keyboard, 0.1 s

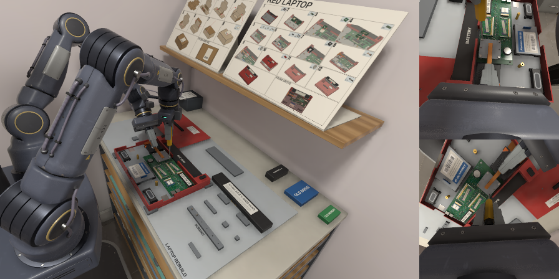R -107 481 731, 0 100 0, 13 0 99, 16. L -176 571 789, 42 70 -58, -81 0 -59, 0. Base. Camera 620, 5 55 83, 100 -10 0

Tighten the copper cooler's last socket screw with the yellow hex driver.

R> e12 x16
